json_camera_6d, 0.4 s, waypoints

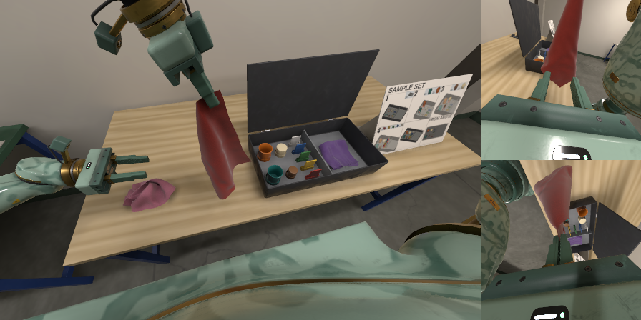R -54 -115 300, 34 47 82, -21 -81 55, 2. L -260 18 425, 97 -9 25, 21 80 -57, 40. Base. Head -14 55. Camera 606, 0 -57 -82
{"right": {"position": [-0.054, -0.115, 0.300], "rotation": [-0.917, 0.360, 0.170, -0.214, -0.805, 0.553], "gripper": 0.002}, "left": {"position": [-0.260, 0.018, 0.425], "rotation": [0.147, -0.599, -0.787, 0.214, 0.796, -0.566], "gripper": 0.040}, "base": [0.000, 0.000, 0.000], "head": [-0.242, 0.961]}

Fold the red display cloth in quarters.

{"right": {"position": [-0.054, -0.115, 0.300], "rotation": [-0.917, 0.360, 0.170, -0.214, -0.805, 0.553], "gripper": 0.000}, "left": {"position": [-0.264, 0.035, 0.447], "rotation": [0.033, -0.581, -0.813, 0.213, 0.799, -0.562], "gripper": 0.040}, "base": [0.000, 0.000, 0.000], "head": [-0.242, 0.961]}
